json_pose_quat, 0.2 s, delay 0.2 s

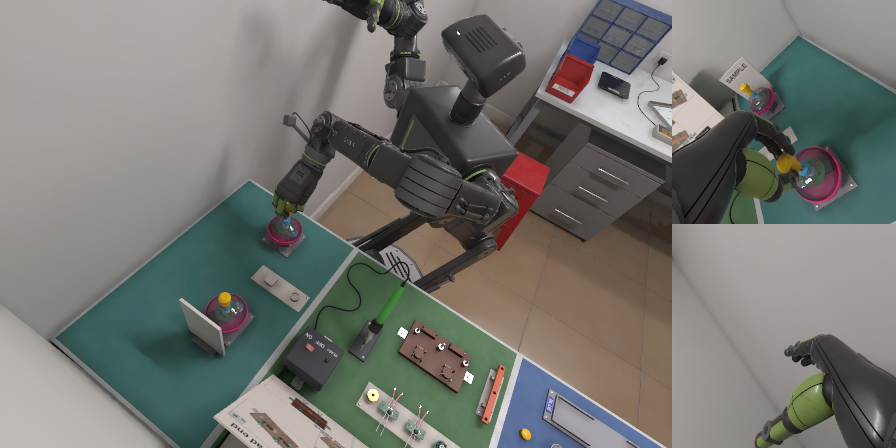R 340 -98 568, 71 70 5, 62 -65 43, 96, tips 15 -12 123, 21 106 124, 4 106 125, -13 107 122, -28 104 102. L 455 19 139, -2 0 -100, -85 -53 2, 17, tips 16 -31 124, 24 -61 125, 5 -63 125, -10 -43 56, -22 -42 51. Base. Camera 682 552 856, -36 -50 -79, -91 36 19
{"right": {"position": [0.340, -0.098, 0.568], "rotation": [0.120, -0.562, -0.398, -0.715], "gripper": 0.096, "thumb": [0.015, -0.012, 0.123], "index": [0.021, 0.106, 0.124], "middle": [0.004, 0.106, 0.125], "ring": [-0.013, 0.107, 0.122], "little": [-0.028, 0.104, 0.102]}, "left": {"position": [0.455, 0.019, 0.139], "rotation": [0.005, 0.874, -0.486, -0.006], "gripper": 0.017, "thumb": [0.016, -0.031, 0.124], "index": [0.024, -0.061, 0.125], "middle": [0.005, -0.063, 0.125], "ring": [-0.010, -0.043, 0.056], "little": [-0.022, -0.042, 0.051]}, "base": [0.000, 0.000, 0.000]}

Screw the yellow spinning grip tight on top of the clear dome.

{"right": {"rotation": [0.119, -0.563, -0.399, -0.714]}, "left": {"position": [0.455, 0.018, 0.127], "rotation": [0.003, 0.874, -0.486, -0.006], "gripper": 0.002, "thumb": [0.017, -0.047, 0.119], "index": [0.022, -0.052, 0.122], "middle": [0.005, -0.054, 0.122], "ring": [-0.010, -0.044, 0.056]}}
